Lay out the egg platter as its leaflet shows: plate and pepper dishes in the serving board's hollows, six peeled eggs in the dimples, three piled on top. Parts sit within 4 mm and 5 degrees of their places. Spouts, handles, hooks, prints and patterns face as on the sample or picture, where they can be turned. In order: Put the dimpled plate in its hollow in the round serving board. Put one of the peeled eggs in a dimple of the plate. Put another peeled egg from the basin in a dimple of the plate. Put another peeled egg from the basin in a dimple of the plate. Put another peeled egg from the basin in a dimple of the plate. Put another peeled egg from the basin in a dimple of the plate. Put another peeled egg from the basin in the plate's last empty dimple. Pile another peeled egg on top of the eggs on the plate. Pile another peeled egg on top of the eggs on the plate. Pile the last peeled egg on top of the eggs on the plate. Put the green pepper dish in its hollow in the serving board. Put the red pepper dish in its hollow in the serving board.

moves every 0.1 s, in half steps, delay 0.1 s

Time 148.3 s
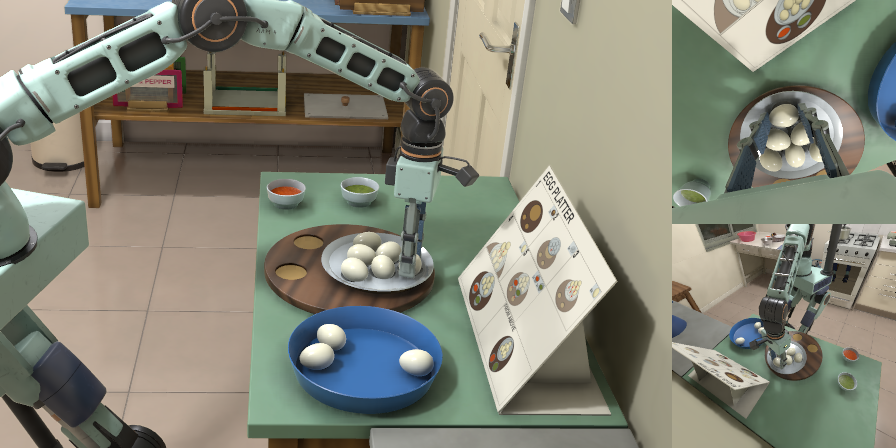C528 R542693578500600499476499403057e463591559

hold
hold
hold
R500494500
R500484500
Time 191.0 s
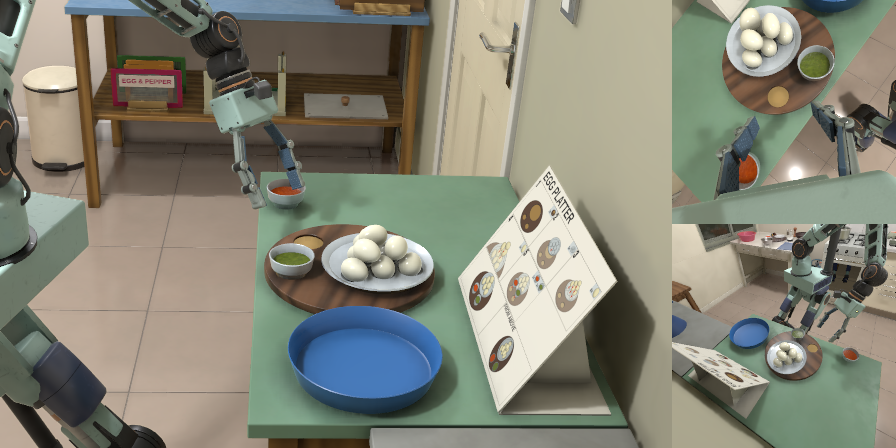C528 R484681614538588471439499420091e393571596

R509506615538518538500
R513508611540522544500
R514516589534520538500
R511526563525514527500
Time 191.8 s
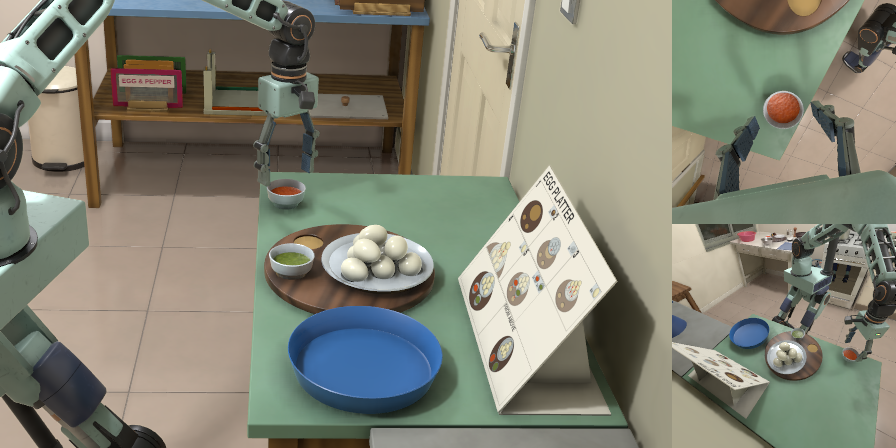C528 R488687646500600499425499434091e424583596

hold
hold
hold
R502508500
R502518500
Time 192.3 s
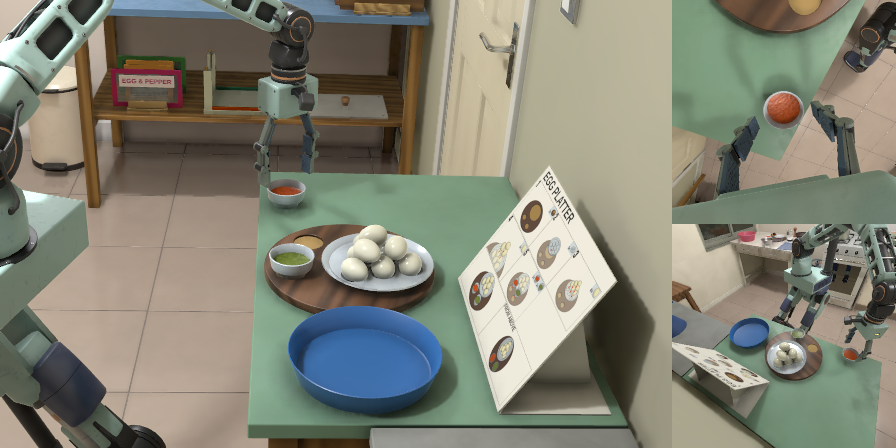C528 R488688645500600500425500434091e424583596

R502528500
R500532500
R500526500
R500516500
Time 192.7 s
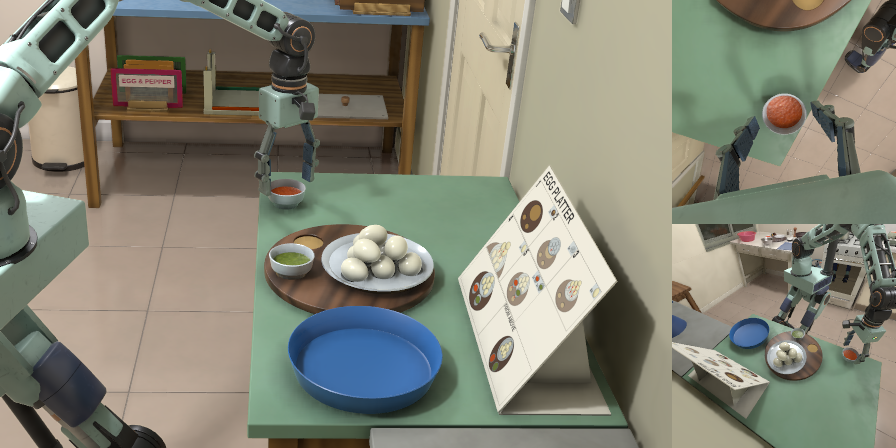C528 R488693645500600500425500434091e425586597

R500506500
hold
hold
R500500500500500500478
hold
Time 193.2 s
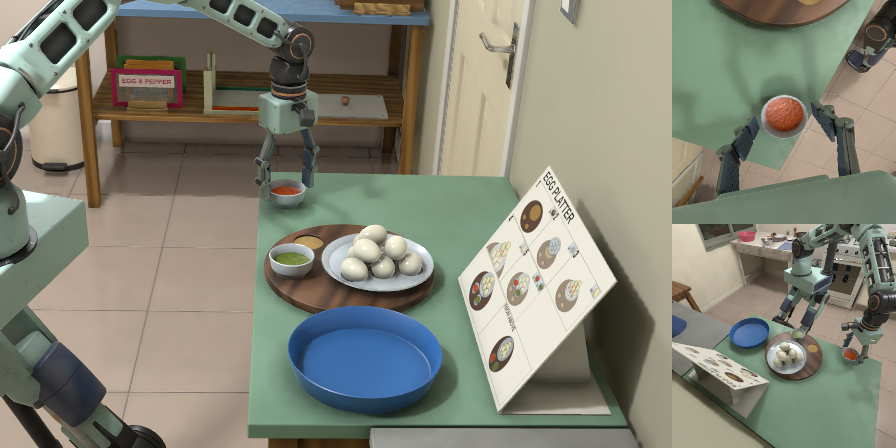C528 R488695646500600500425500434091e425587597

hold
hold
hold
hold
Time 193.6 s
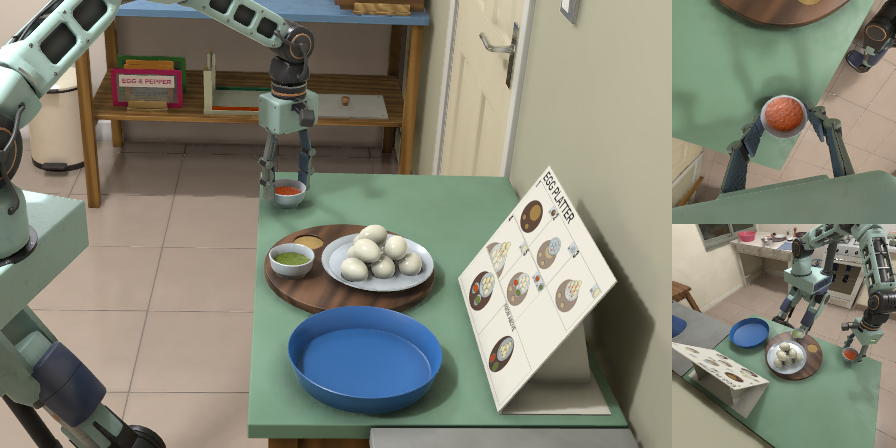C528 R488695646500600500425500434071e425587597

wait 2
R502490498
R502480496
R505464484
R507454468
R517456441
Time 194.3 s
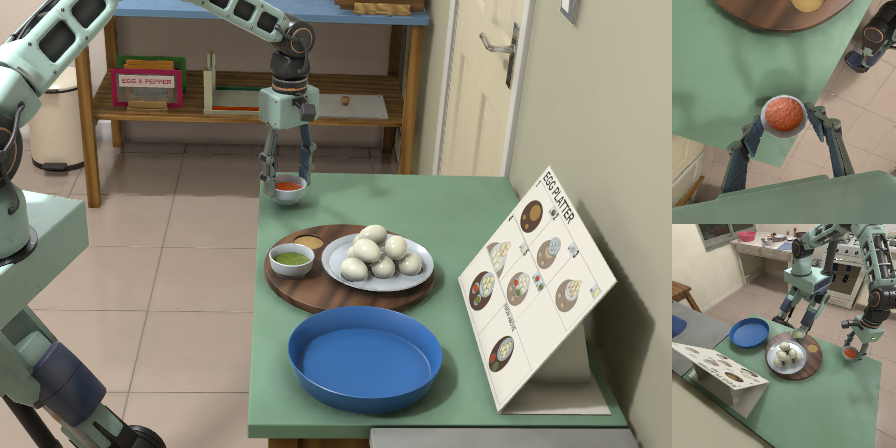C528 R489690643500600500425500434071e425582594

R524466417e500452466
R529480401e504456462
R531490393e512462459
R529498399e516470461
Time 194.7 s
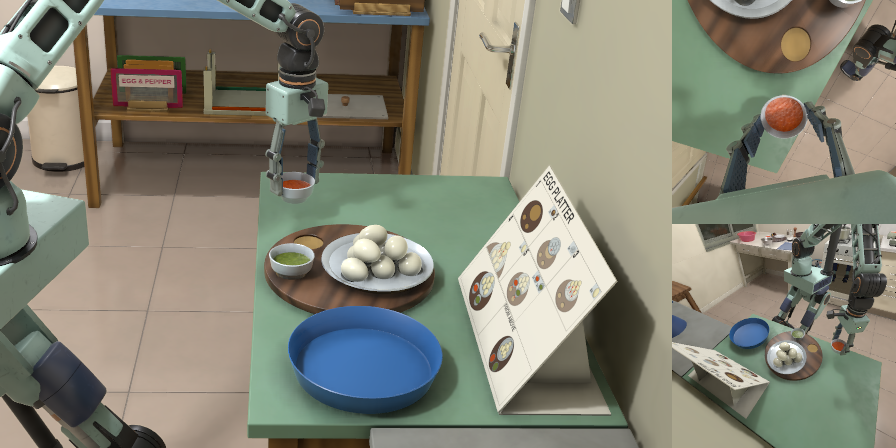C528 R494684624500600500425500434071e426572586

R526500409e516476467
R521506429
R516512447
R509516468
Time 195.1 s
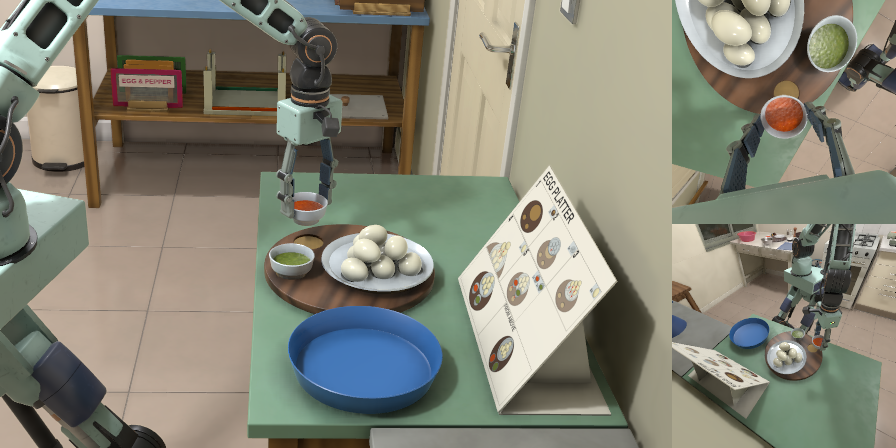C528 R499684607500600501425500434071e428568580

R503516486
R500510498
hold
hold
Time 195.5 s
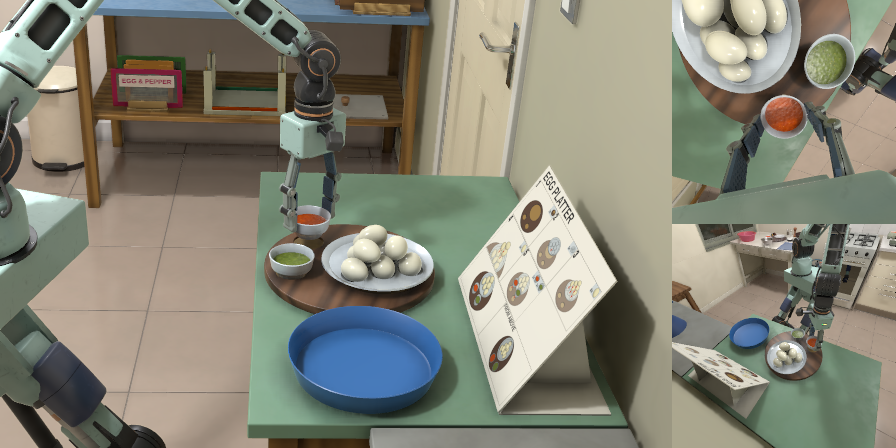C528 R500687603500600500425500434071e430569579

hold
hold
R500506500
R500514500
R500518498502500500500
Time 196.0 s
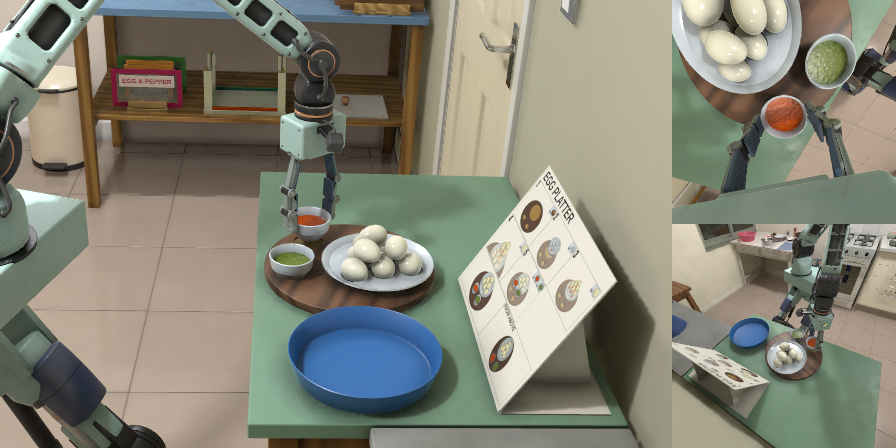C528 R500688603500600500425500434071e430569580

R500518498
R500514498
R500508500
R500504500
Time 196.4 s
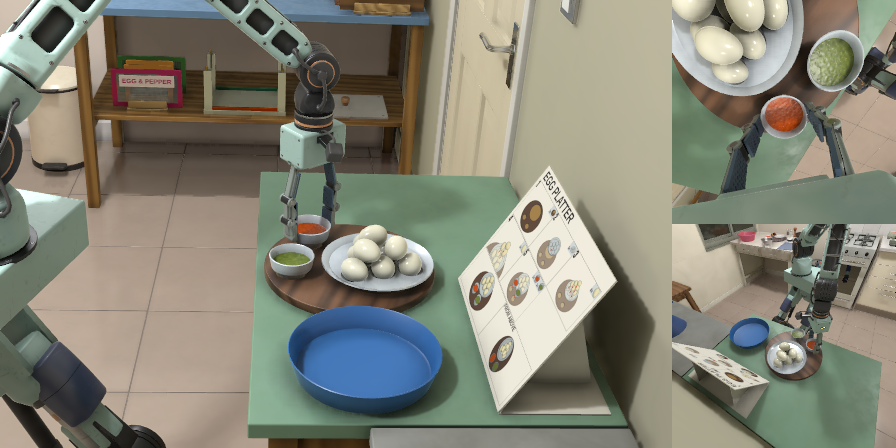C528 R500692603500600501425501434071e432570580

hold
hold
R500500500500500500520
hold
hold
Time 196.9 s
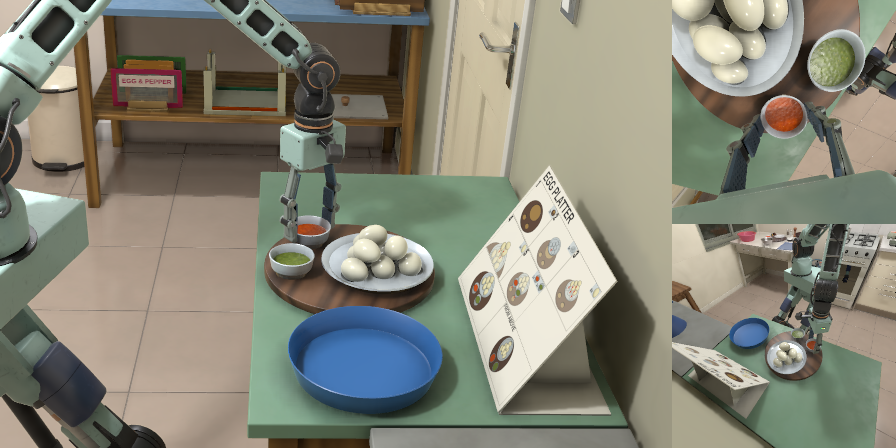C528 R500692603500600501425501434072e432571580

hold
hold
hold
R500490500
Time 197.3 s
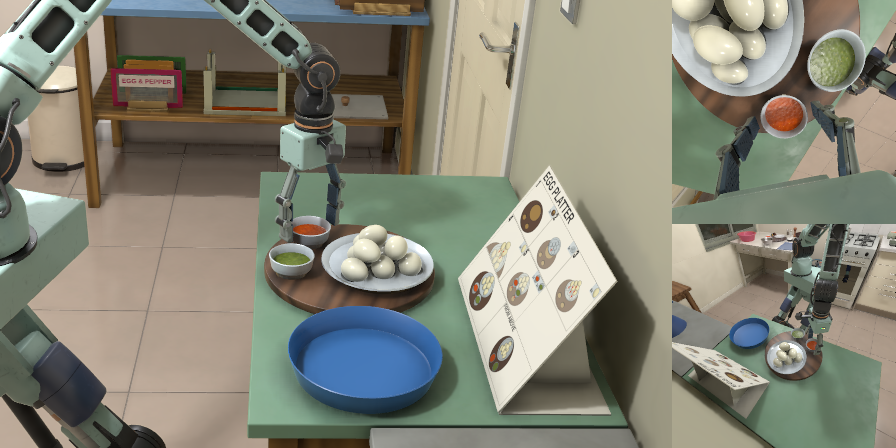C528 R500692603500600501425501434091e432571580

R500476500
R500452500
R496434500
R482424499
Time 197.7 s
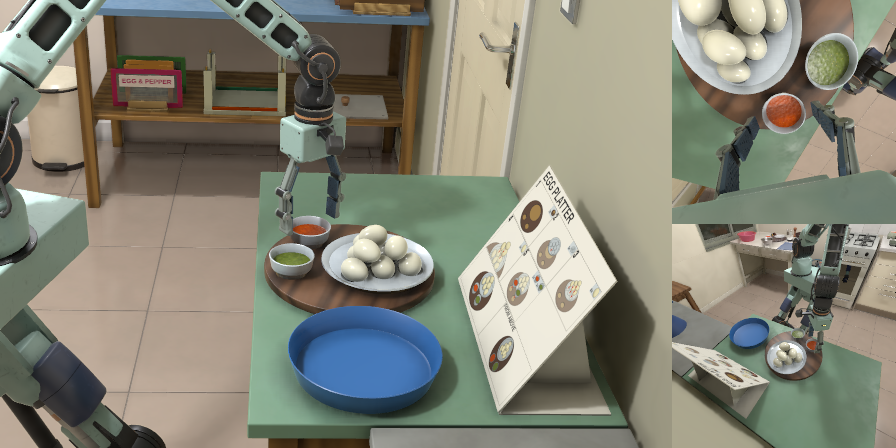C528 R500687603500600501425501434091e430568579

R470424499
R464438498
R464458498
R470476499
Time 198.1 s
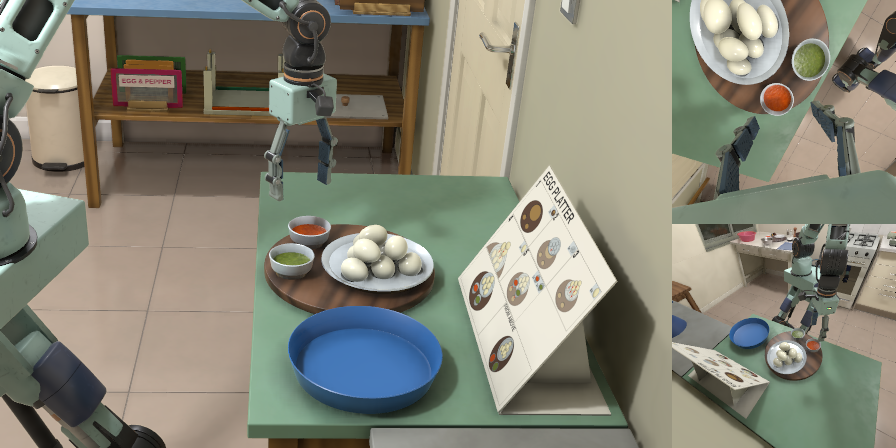C528 R494671602501600501425501434091e422559573

R480486499
hold
hold
R500500500
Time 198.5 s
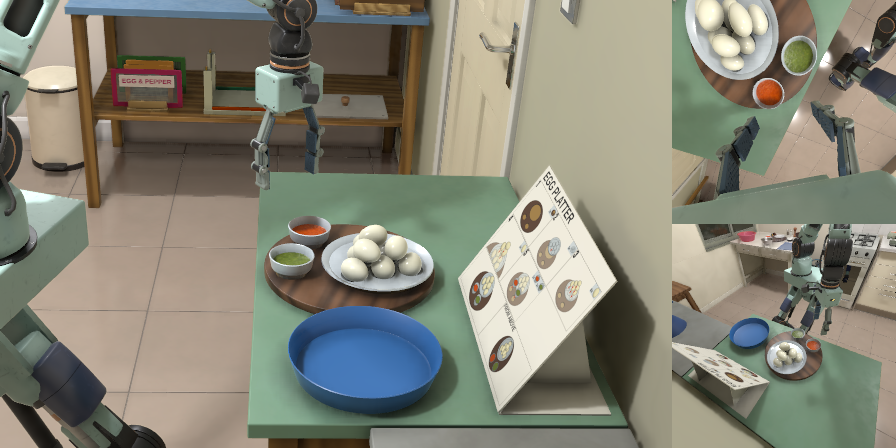C528 R490667602500600501425501434091e418556571

hold
hold
R510504498500500500481
R524512495500496500500
R545522490500488500500
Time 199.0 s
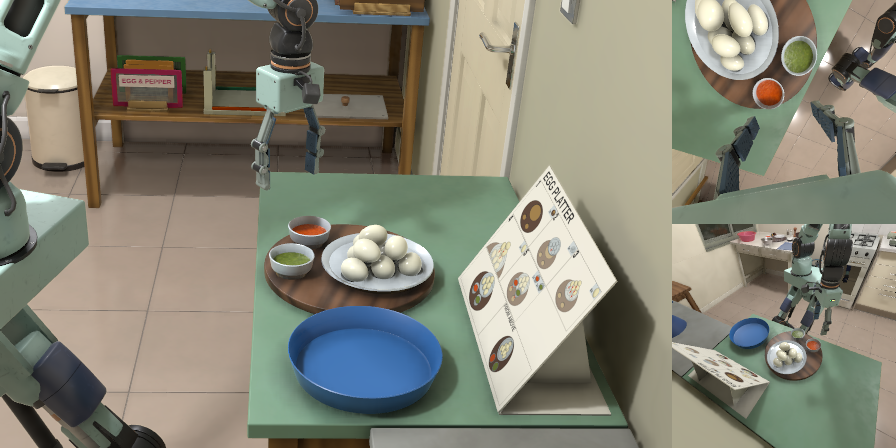C528 R490668602500600501425501434091e419556571

R561534485500482500500
R567550483500478500500e557544517
R561564483500476500500
R539564490500480498500
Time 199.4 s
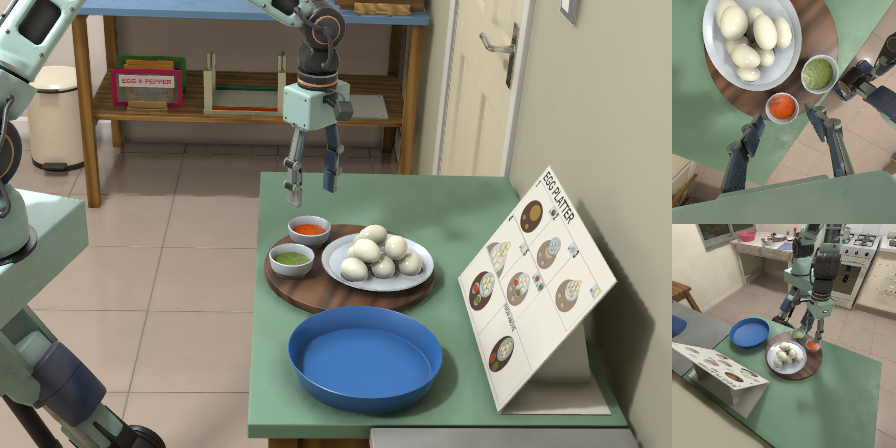C528 R502675599500600500434500425072e429564574

R516556495500488498500
R504538500500494498500
R500524500
hold
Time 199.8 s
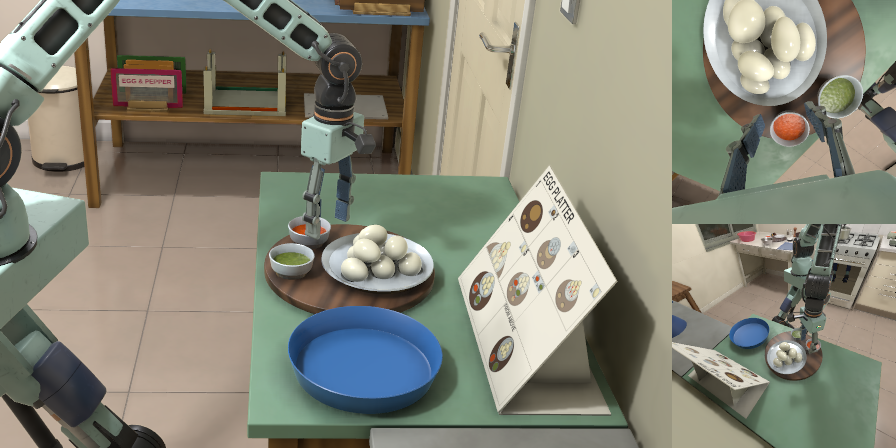C528 R508687598500600500442500418072e436570576

R500504500
R500500500
hold
hold
hold
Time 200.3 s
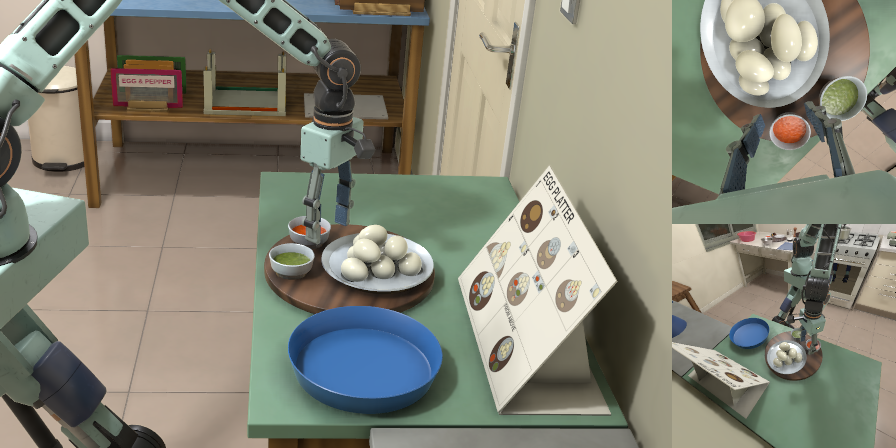C528 R508689597500600500442500418072e437571576

R500508500
R500516500
R500522500
R500524500
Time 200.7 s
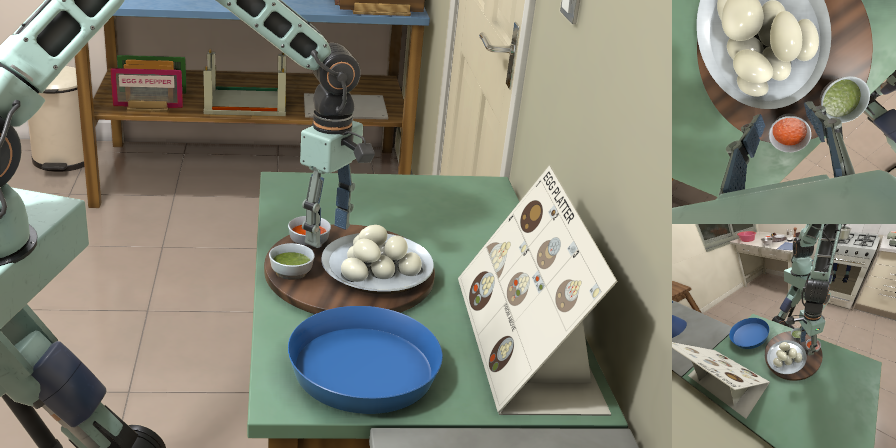C528 R508691597500600500442500418072e437572576

R500520500
R500514500
R502506498
hold
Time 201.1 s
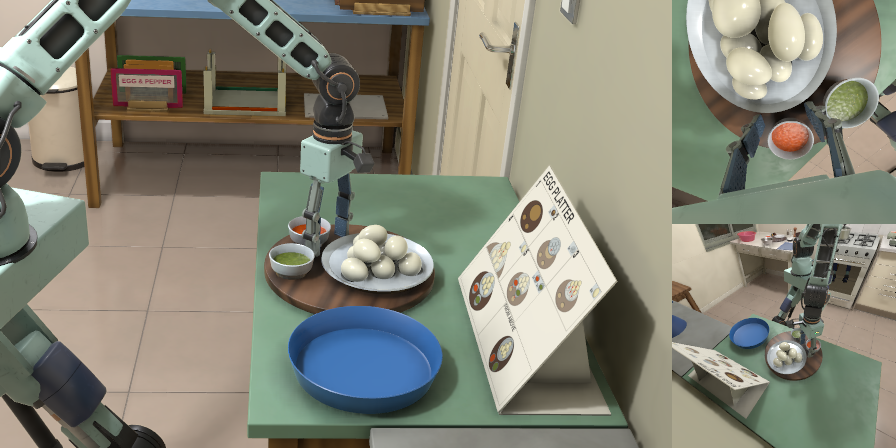C528 R508695597500600500442500418072e439574577

R504500498
R504500498
R504500498
R502498498
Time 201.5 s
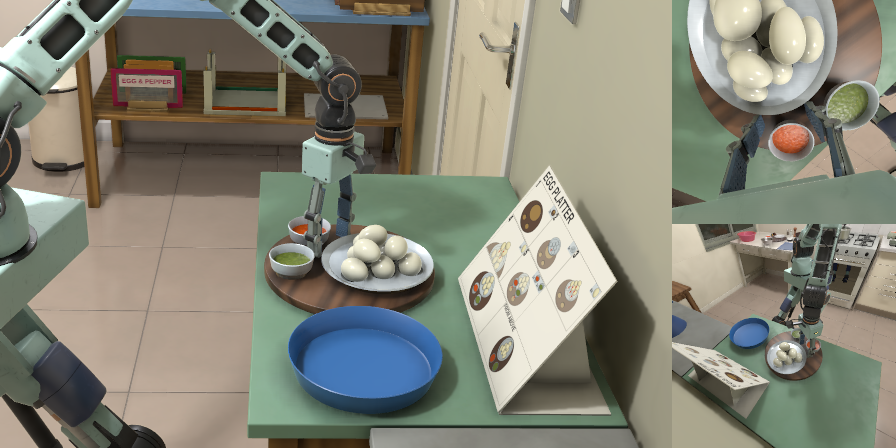C528 R509695597500600500442500418072e439574577

R502500498
R502500498
hold
hold
R502500498
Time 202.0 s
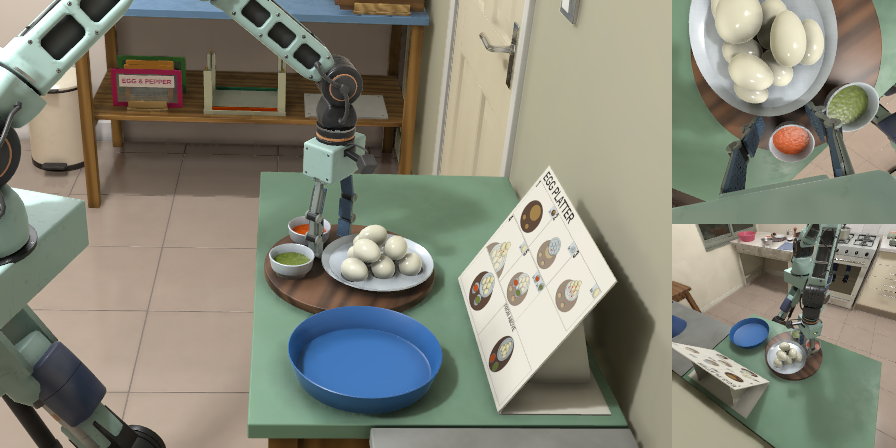C528 R509695596500600500442500418072e439574577

R504500498
R504500498
hold
R502500496
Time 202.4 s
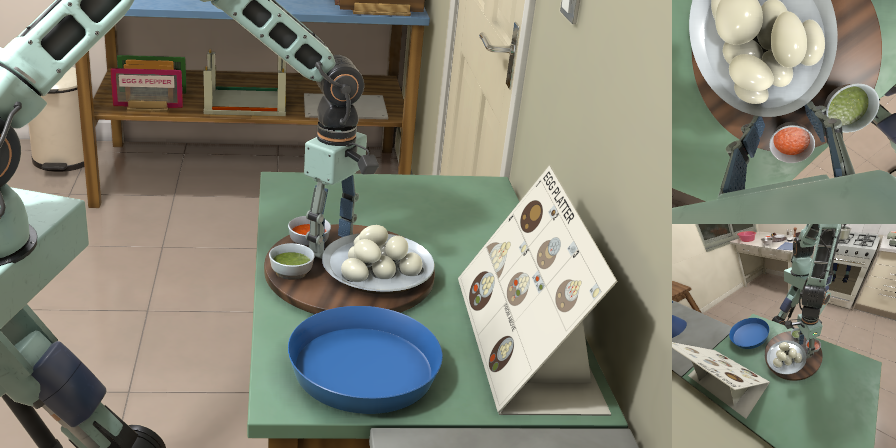C528 R509695596500600500442500418072e440574577

R502500496
hold
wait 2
R498500502
R496498504
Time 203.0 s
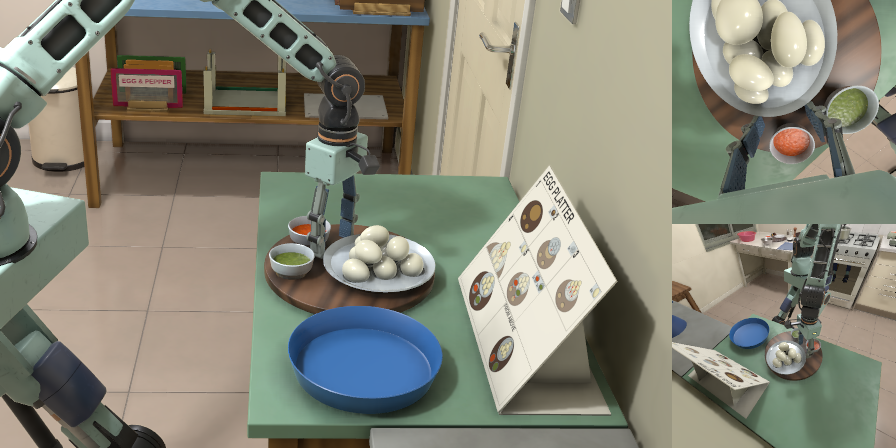C528 R510695596500600500442500418072e440574576

R496486504
R498468502
R498440502
R494416506
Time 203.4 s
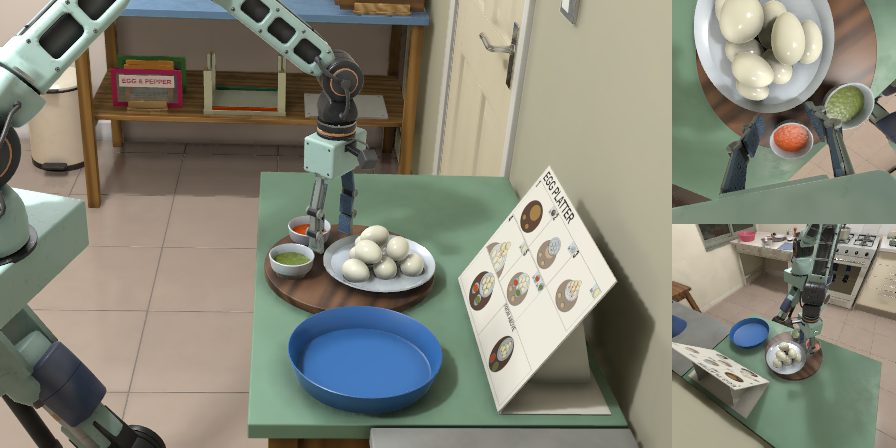C528 R509691596500600500442500418072e439572576

R475408519
R454414532
R444440537
R446466536
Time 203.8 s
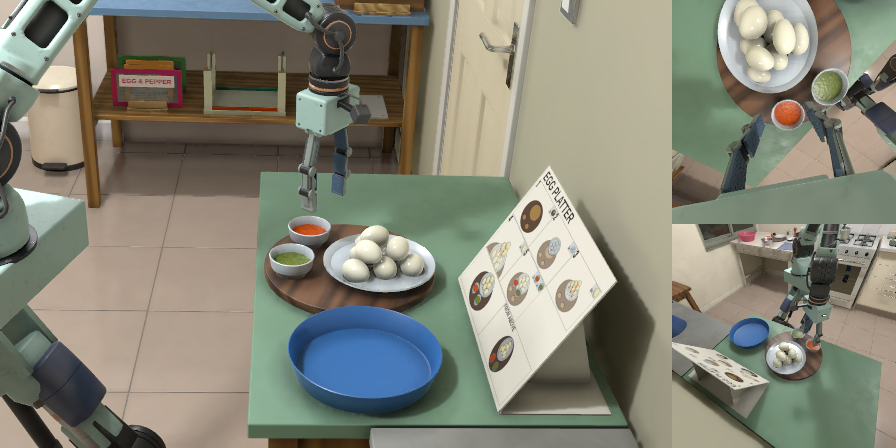C528 R504673600501600500442501418072e430563573

R461484526
R477490517500500502500e484498507
R490496508
hold
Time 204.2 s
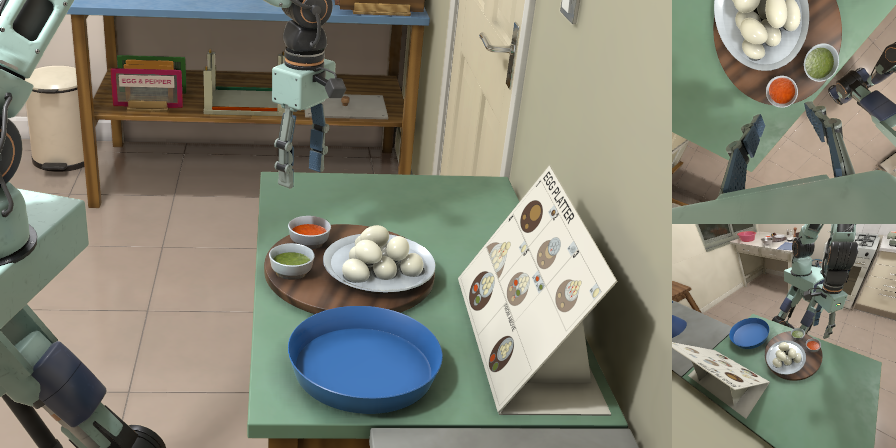C528 R495667606500600500442500418072e423559573

hold
hold
hold
hold
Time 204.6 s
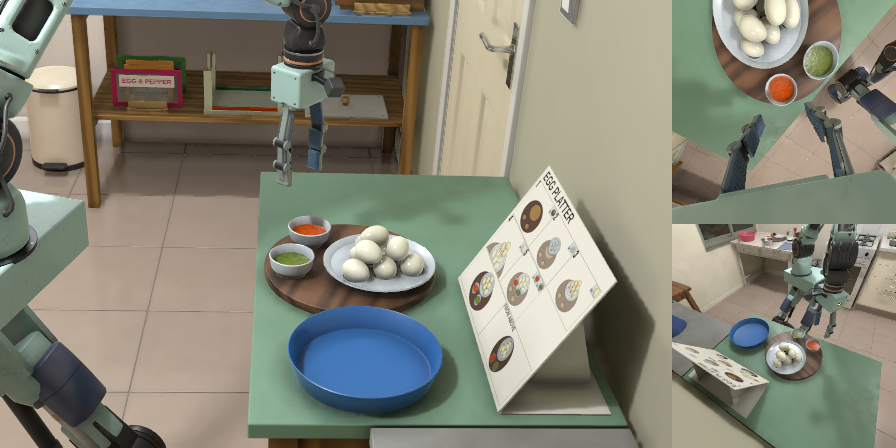C528 R495667607500600500442500418072e422559574

hold
hold
hold
hold
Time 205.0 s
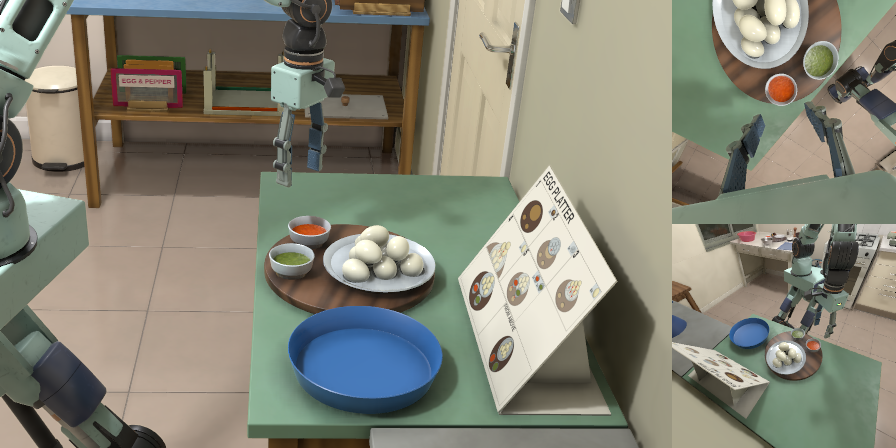C528 R495667607500600500442500418072e422559574

done
